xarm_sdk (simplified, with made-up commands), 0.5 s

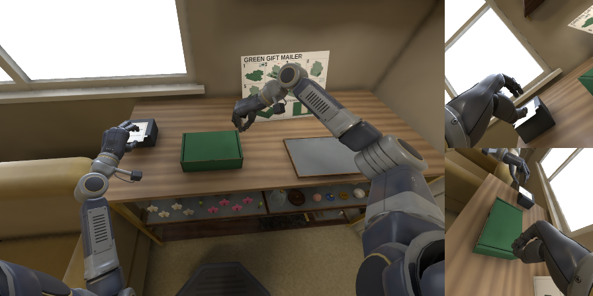R 582 -103 146, 1 4 -100, 24 97 4, 0, tips 15 41 124, 24 51 126, 6 53 125, -10 41 66, -22 39 60. L 572 293 134, 78 -4 -63, -62 10 -78, 30, tips 15 -24 124, 23 -69 125, 6 -69 125, -10 -40 66, -21 -40 59. Base. Head -3 50. Camera 110 -4 598, 64 -3 -77, -5 -100 0
right.set_servo_cartesian([581.5, -102.8, 146.4, 177.5, -0.1, 166.0])
right.set_gripper_position(0)
right.move_thumb(15.0, 41.1, 124.3)
right.move_index(24.1, 50.8, 125.9)
right.move_middle(6.4, 52.7, 125.2)
right.move_ring(-9.7, 40.7, 65.6)
right.move_little(-21.6, 39.4, 59.5)
left.set_servo_cartesian([572.4, 292.7, 133.7, -128.8, 2.7, -95.5])
left.set_gripper_position(266)
left.move_thumb(15.3, -24.2, 124.0)
left.move_index(23.3, -69.4, 125.0)
left.move_middle(6.3, -69.2, 125.1)
left.move_ring(-9.8, -40.4, 65.8)
left.move_little(-21.0, -39.6, 59.1)
base.move(0.0, 0.0, 0.0)
head.move(-3.0, 49.9)

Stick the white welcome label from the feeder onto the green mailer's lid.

right.set_servo_cartesian([592.0, -114.8, 146.3, 179.0, 0.1, 175.4])
right.move_thumb(17.0, 56.4, 118.0)
right.move_index(21.8, 42.9, 122.1)
right.move_middle(5.5, 48.0, 122.0)
right.move_ring(-9.6, 40.6, 60.4)
right.move_little(-19.9, 39.4, 54.5)
left.set_servo_cartesian([540.8, 324.1, 134.4, -133.9, -0.4, -87.6])
left.set_gripper_position(267)
left.move_thumb(15.4, -24.0, 124.1)
left.move_ring(-9.8, -40.4, 65.4)
left.move_little(-20.8, -39.6, 59.2)
base.move(-0.1, 0.0, 0.0)
